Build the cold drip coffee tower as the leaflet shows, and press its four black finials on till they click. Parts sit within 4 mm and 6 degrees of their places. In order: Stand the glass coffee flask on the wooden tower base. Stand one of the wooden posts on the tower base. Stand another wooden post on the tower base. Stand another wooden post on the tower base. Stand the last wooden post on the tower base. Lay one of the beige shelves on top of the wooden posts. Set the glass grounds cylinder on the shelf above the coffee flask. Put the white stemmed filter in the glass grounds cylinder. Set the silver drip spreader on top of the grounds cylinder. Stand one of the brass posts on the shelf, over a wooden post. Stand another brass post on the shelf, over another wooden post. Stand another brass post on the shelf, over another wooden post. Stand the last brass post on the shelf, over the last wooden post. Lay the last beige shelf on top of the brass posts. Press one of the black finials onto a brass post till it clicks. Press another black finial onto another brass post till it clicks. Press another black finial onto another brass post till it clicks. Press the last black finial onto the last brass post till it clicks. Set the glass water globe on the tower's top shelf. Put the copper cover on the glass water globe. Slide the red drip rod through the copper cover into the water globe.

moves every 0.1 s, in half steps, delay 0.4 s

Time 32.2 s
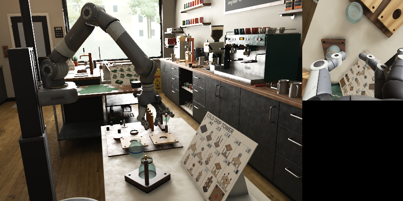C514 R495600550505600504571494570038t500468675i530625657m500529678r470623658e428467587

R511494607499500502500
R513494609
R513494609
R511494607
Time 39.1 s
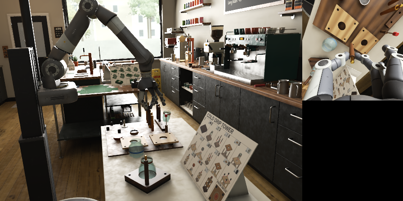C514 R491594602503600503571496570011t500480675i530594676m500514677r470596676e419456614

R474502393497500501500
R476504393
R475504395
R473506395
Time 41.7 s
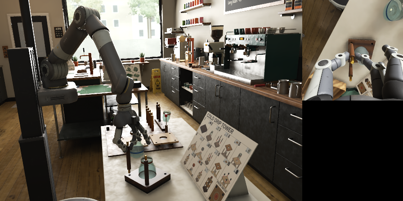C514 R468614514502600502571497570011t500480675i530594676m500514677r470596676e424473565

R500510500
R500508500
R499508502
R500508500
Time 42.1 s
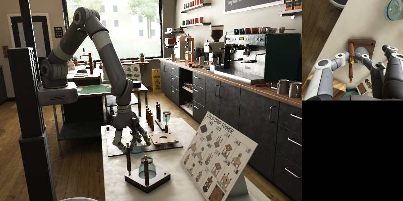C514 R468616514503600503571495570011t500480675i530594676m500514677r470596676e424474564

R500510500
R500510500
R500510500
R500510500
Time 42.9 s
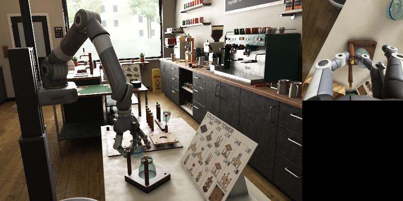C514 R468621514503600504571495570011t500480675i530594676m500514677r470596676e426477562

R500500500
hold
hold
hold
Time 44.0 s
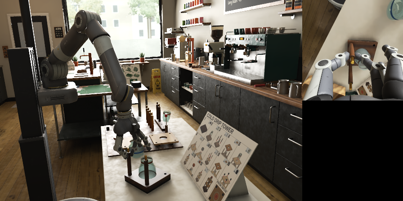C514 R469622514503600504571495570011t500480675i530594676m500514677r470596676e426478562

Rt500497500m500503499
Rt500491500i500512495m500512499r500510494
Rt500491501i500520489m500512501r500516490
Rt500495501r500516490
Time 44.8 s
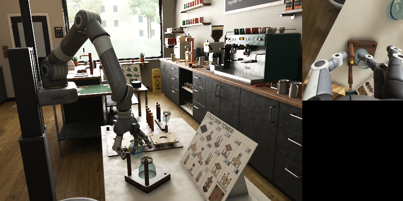C514 R468622514503600504571495570034t500470675i530608669m500527678r470607669e426478562

R506434533t500499500m500501500
R514444561i500501499r500505496
R518458586
R522474600
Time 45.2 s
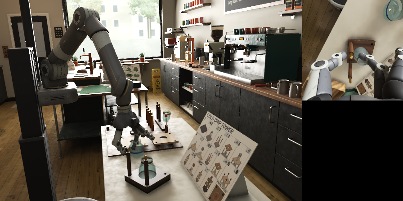C514 R469614515504600503571495570036t500469676i530622659m500528678r470621660e424474564

R521484604i500501499r500501499
R520490605
R522492606
R522492606
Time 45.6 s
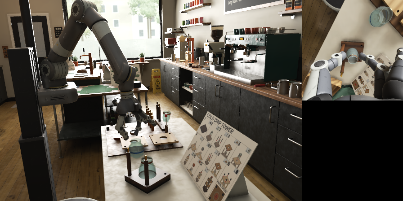C514 R472603530504600503571495570037t500468676i530624657m500529678r470624657e420464574

R522494606
R521494604e502490558
R521494604
R520494605
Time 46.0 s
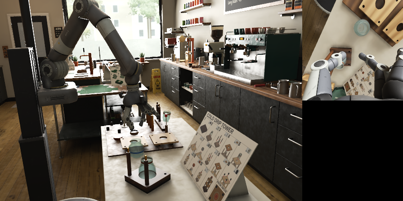C514 R477601553503600503571495570038t500468676i530625657m500529678r470625657e420459587

R520494605
R523492604
R523492604
R522494606
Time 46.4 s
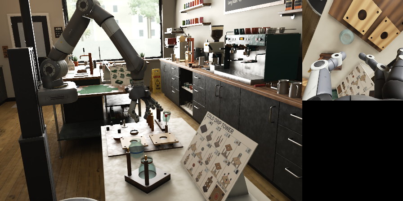C514 R482600577503600503571495570038t500468676i530625657m500529678r470625657e420457600

R520494605
R520494605500500500500
R521492604
R521494604
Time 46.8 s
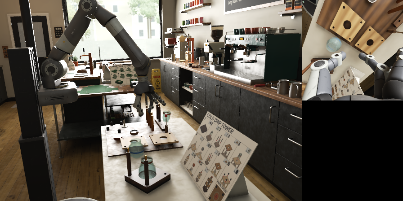C514 R487598600503600503571495570038t500468676i530625657m500529678r470625657e420456611

R523494604
R522494606
R520494605
R520492605e502522551
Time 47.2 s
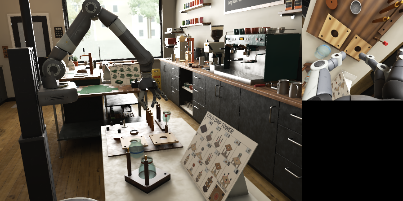C514 R492596623503600503571496570038t500468676i530625657m500529678r470625657e420457621

R521492604e504524554
R523494604
R522494606
R520496605
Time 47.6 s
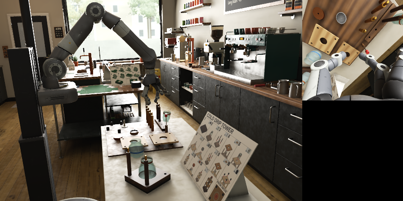C514 R498595647503600503571496570038t500468676i530625657m500529678r470625657e421461632

R521498604
R521504604
R520514599
R517530583
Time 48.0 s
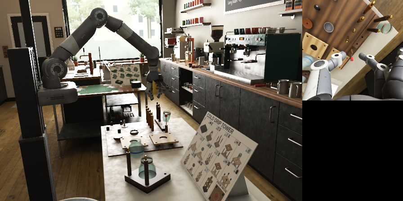C514 R503594670503600503571496570038t500468676i530625657m500529678r470625657e423467644

R514544561
R508550532
R505546510
R502534501
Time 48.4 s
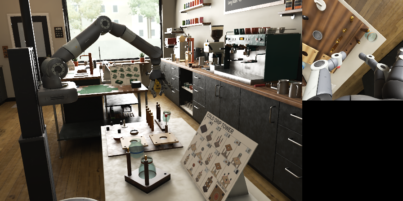C514 R507596693503600503571496570038t500468676i530625657m500529678r470625657e426477654

R499522497
R499510497
R500502500
hold
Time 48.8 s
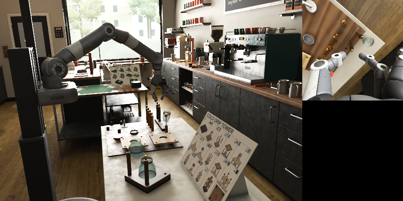C514 R509606699503600503571496570038t500468676i530625657m500529678r470625657e430487660

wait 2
R501524498
R501548498
R500556500
R500548500t500504500m500496500
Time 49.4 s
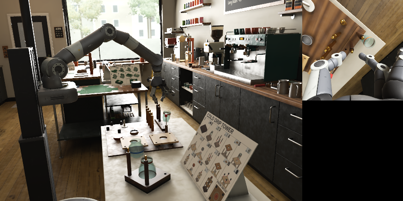C514 R509608699503600503571496570038t500468676i530625657m500529678r470625657e430488660

R498536499t500505500m500495500
R500522500t500505500m500495500
R500512500t500505500m500495500
Rt500505500m500495500
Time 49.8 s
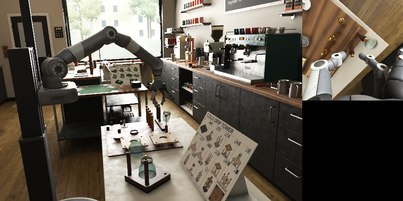C514 R509616699503600503571496570038t500468676i530625657m500529678r470625657e433493661

Rt500505500m500495500
Rt500505500m500495500
Rt500505500m500495500
Rt500505500m500495500
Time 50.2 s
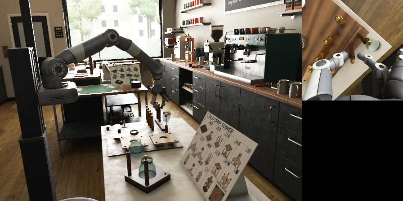C514 R509622699503600503571496570027t500474676i530625657m500524678r470625657e434497661

Rt500504498i500499501m500493497r500499501
Rt500515494i500494505m500476489r500496504
Rt500525488i500493506m500462478r500493506
Rt500528486i500492506m500458475r500491507
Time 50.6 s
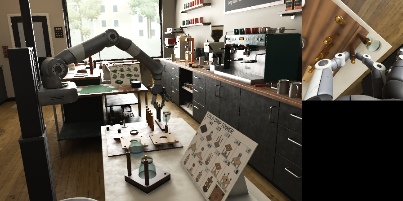C514 R509622699503600503571496570016t500479676i530625657m500518678r470625657e434496661

Rt500528486i500492506m500458475r500491507
Ri500492506r500494504
R501496498i500492505r500497502
R501486498i500492505
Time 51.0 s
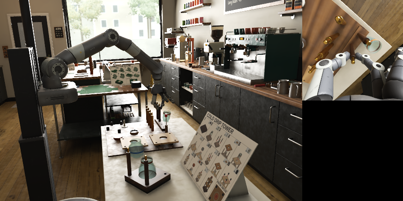C514 R509622699503600503571496570011t500481675i530620661m500516677r470621661e434496661

R501470498i500492505
R499448496i500492505
R497430489i500492504
R500422466i500493503r500502498
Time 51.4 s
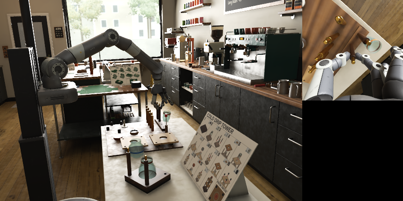C514 R509622699503600503571496570011t500482675i530611668m500516677r470606671e434496661

R500426441i500494503e481444469
R503438421e483444461
R503452408e490448455
R502464402
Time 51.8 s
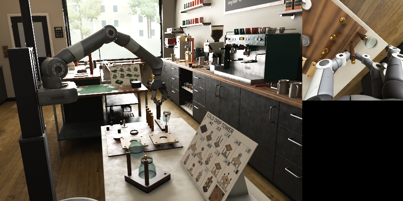C514 R509611698504600503571495570011t500482675i530601674m500515677r470605672e431489659

R502472398
R502478398
R502478398
R502480398
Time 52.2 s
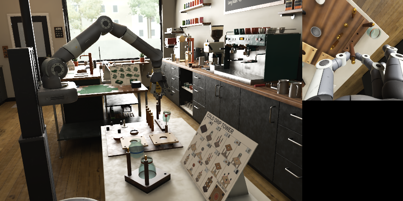C514 R509597682504600504571495570011t500482675i530595676m500515677r470602674e427476651

R501480395
R501482395
R502484398500500500500
R502486398
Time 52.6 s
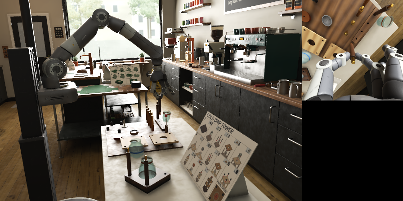C514 R509592659504600504571495570011t500482675i530595676m500515677r470601674e426468639

R501488395
R501490395
R501494395
R502496396e506502462
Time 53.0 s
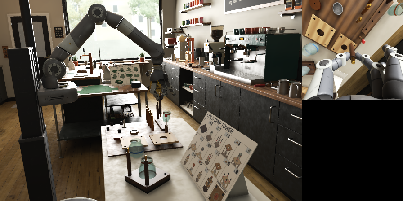C514 R509588636504600504571495570011t500482675i530595676m500515677r470601674e425463628

R502498396e508504463
R502502396e509506459
R501504395e510508455
R501504395e513510454
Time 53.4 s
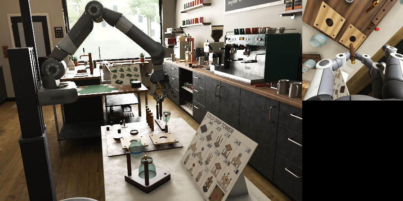C514 R509586613504600504571495570011t500482675i530595676m500515677r470601674e425461617

R502506396e513512454
R501510395e515518452
R501514395e515520452
R502514398501502498500e516524451
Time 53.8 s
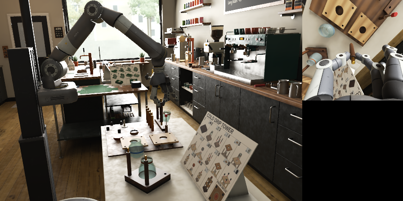C514 R509586592504600504571495570011t500482675i530595676m500515677r470601674e427462608

R502516398
R502516398
R502516398
R500520397
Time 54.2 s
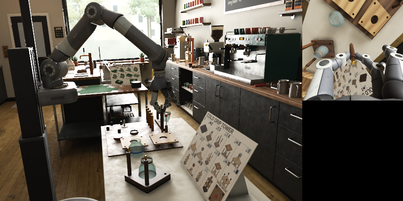C514 R509588566503600504571495570011t500482675i530595676m500515677r470601674e430466597

R500524397
R501530399
R503540408
R501552427
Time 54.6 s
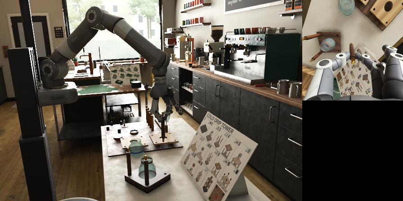C514 R509592543504600504571494570011t500482675i530595676m500515677r470601674e434473585

R500560449
R500556475
R502548494
R501534503
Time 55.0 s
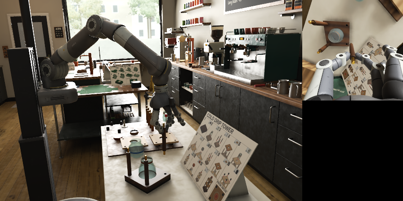C514 R509599521504600505571494570011t500482675i530595676m500515677r470601674e437484571

R499522502
R500510500
hold
hold
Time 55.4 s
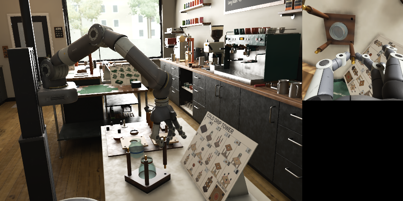C514 R509611514504600505571494570011t500482675i530595676m500515677r470601674e440494565

hold
hold
R497502501
R497506501
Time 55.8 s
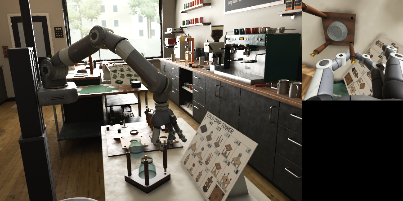C514 R509614514504600504571494570011t500482675i530595676m500515677r470601674e440495565

R499508502
R500508500
R500508500
R500510500
R500510500
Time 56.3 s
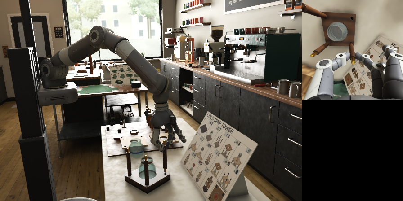C514 R509615514504600504571494570011t500482675i530595676m500515677r470601674e440495565

R500508500
R498508499
R498508499
R499510502
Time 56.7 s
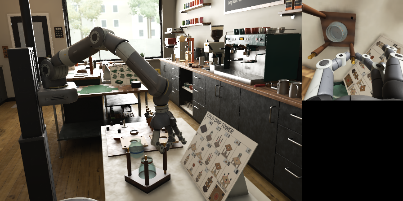C514 R509618514504600504572494570011t500482675i530595676m500515677r470601674e441497565

R499510502
R500510500
R500510500
R500508500
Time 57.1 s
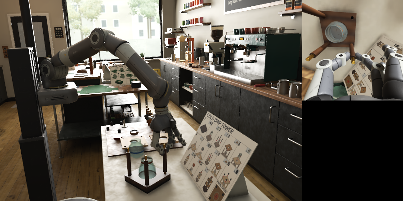C514 R509619514504600504571494570011t500482675i530595676m500515677r470601674e441498564

R500508500
R500506500
hold
hold
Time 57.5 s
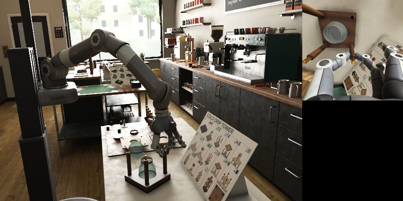C514 R509622514504600504572494570011t500482675i530595676m500515677r470601674e441499564

Rt500514494m500477490r500503498
Rt500499500m500499500r500501500
Rt500498500m500501500
R500504500t500498500m500502500
Rt500497500m500503500
Rt500492500i500509496m500508500r500507496
